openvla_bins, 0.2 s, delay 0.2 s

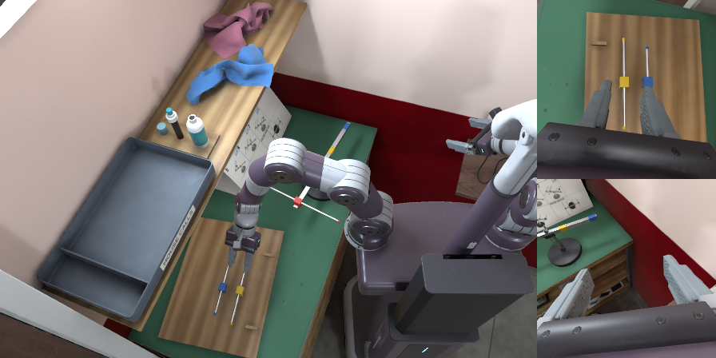R 588 -138 1351, -44 -25 86, 74 -64 19, 94. L -89 263 1371, -14 88 46, -92 -28 26, 40. Base. Camera 1475, -9 -51 -86

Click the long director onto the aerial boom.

128 128 128 128 128 128 255 127 142 144 128 124 123 108 128 128 128
